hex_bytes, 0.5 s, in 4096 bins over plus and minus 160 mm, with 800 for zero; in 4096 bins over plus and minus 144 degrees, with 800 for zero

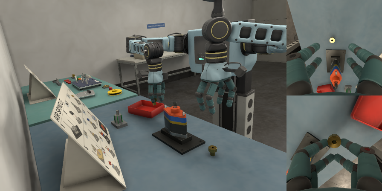R 36 306 898, 0 100 0, 32 0 95, 22, tips 18 -19 130, 19 19 131, -19 6 127, -19 -7 127. L 200 240 594, 0 100 0, -85 0 -53, 59, tips 18 38 131, 19 -38 131, -19 -38 131, -19 38 131. Base. Camera 1297, -3 30 95, 99 11 0

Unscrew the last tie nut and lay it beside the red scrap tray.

8117FDB98802803800EF780080080080080080080080080080080080080580480380080080078A800800800800800800800800800800800800800800800
